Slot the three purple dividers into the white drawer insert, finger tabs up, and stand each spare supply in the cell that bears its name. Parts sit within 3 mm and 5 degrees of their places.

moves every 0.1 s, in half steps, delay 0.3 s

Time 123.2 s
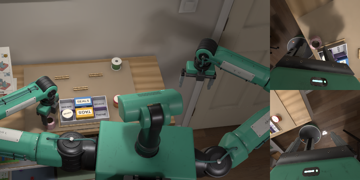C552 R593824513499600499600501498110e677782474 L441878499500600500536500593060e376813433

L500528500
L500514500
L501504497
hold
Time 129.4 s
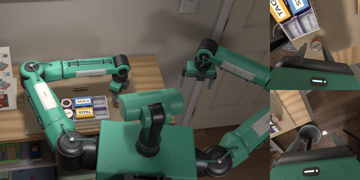C552 R594824513499600499600501498110e677782474 L517876535499600500536500593058e428818508

hold
hold
hold
L496512499500500500512e500502500
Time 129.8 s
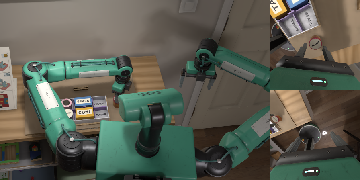C552 R594824513499600499600501498110e677782474 L518877536500600500536500593058e429819508

L494524502e497508499
L494528502e497510499
L496524499
L497518499
L499510498
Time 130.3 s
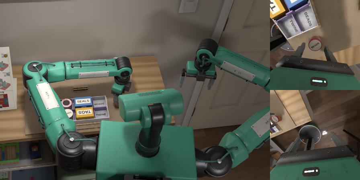C552 R594824513499600499600501498110e677782474 L517881536500600500536500593070e429820508

L499504498
hold
hold
hold
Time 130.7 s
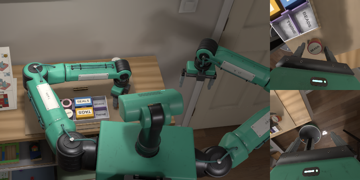C552 R594824513499600499600501498110e677782474 L517884536500600500536500593070e429821508

hold
L499498498500500500480
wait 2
L499498498500500500497
L499494498
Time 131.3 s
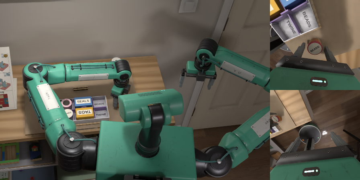C552 R594824513499600499600501498110e677782474 L517884536499600500536500593051e429821508

L499472498
L495446497500498500500
L477430495500494500500
L453430490500488500500
